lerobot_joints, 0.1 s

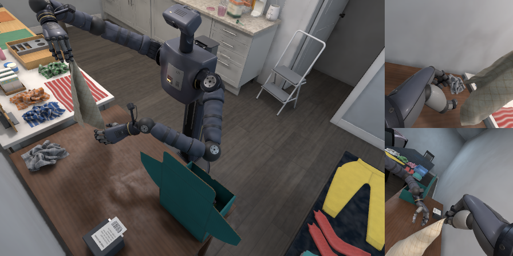R joints 117 32 -81 54 141 -84 -46, 582 -124 556, 5 34 -94, 13 93 34, 0, tips 14 43 125, 21 51 126, 5 48 126, -13 47 122, -28 49 110. L joints 52 41 -53 112 47 -42 94, 575 18 265, 9 -89 -45, -99 -10 1, 42, tips 15 -18 124, 21 -75 126, 4 -75 125, -12 -75 122, -27 -78 109. Torso joints 704. Base. Camera 868 768 1057, -55 -44 -71, -70 71 11
{"right_j1.pos": 116.7, "right_j2.pos": 32.0, "right_j3.pos": -81.1, "right_j4.pos": 53.6, "right_j5.pos": 141.0, "right_j6.pos": -84.2, "right_j7.pos": -45.9, "right_grip.pos": 0, "right_thumb_x.pos": 14.2, "right_thumb_y.pos": 43.5, "right_thumb_z.pos": 125.3, "right_index_x.pos": 20.9, "right_index_y.pos": 51.3, "right_index_z.pos": 125.9, "right_middle_x.pos": 5.1, "right_middle_y.pos": 47.7, "right_middle_z.pos": 126.1, "right_ring_x.pos": -12.7, "right_ring_y.pos": 47.4, "right_ring_z.pos": 121.9, "right_little_x.pos": -27.7, "right_little_y.pos": 48.7, "right_little_z.pos": 109.5, "left_j1.pos": 51.8, "left_j2.pos": 41.2, "left_j3.pos": -53.4, "left_j4.pos": 112.3, "left_j5.pos": 46.7, "left_j6.pos": -41.8, "left_j7.pos": 93.8, "left_grip.pos": 44, "left_thumb_x.pos": 14.9, "left_thumb_y.pos": -18.4, "left_thumb_z.pos": 124.3, "left_index_x.pos": 20.8, "left_index_y.pos": -75.3, "left_index_z.pos": 125.6, "left_middle_x.pos": 4.0, "left_middle_y.pos": -75.5, "left_middle_z.pos": 125.4, "left_ring_x.pos": -12.0, "left_ring_y.pos": -75.4, "left_ring_z.pos": 121.9, "left_little_x.pos": -27.4, "left_little_y.pos": -77.7, "left_little_z.pos": 109.0, "t1.pos": 704.1, "forward.pos": 0.0, "left.pos": 0.0, "turn_left.pos": 0.0}

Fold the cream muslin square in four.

{"right_j1.pos": 117.2, "right_j2.pos": 34.3, "right_j3.pos": -80.4, "right_j4.pos": 55.8, "right_j5.pos": 141.1, "right_j6.pos": -85.1, "right_j7.pos": -44.9, "right_grip.pos": 0, "right_thumb_x.pos": 17.6, "right_thumb_y.pos": 70.1, "right_thumb_z.pos": 114.1, "right_index_x.pos": 19.8, "right_index_y.pos": 34.8, "right_index_z.pos": 119.4, "right_middle_x.pos": 4.7, "right_middle_y.pos": 40.5, "right_middle_z.pos": 122.3, "right_ring_x.pos": -12.7, "right_ring_y.pos": 47.9, "right_ring_z.pos": 121.8, "right_little_x.pos": -27.2, "right_little_y.pos": 49.5, "right_little_z.pos": 109.4, "left_j1.pos": 54.9, "left_j2.pos": 38.1, "left_j3.pos": -55.6, "left_j4.pos": 107.3, "left_j5.pos": 53.0, "left_j6.pos": -38.8, "left_j7.pos": 87.6, "left_grip.pos": 43, "left_thumb_x.pos": 14.9, "left_thumb_y.pos": -18.9, "left_thumb_z.pos": 124.3, "left_index_x.pos": 20.7, "left_index_y.pos": -75.4, "left_index_z.pos": 125.6, "left_middle_x.pos": 4.2, "left_middle_y.pos": -75.9, "left_middle_z.pos": 125.4, "left_ring_x.pos": -12.0, "left_ring_y.pos": -75.3, "left_ring_z.pos": 121.9, "left_little_x.pos": -27.3, "left_little_y.pos": -77.6, "left_little_z.pos": 109.0, "t1.pos": 704.1, "forward.pos": 0.0, "left.pos": 0.0, "turn_left.pos": 0.0}
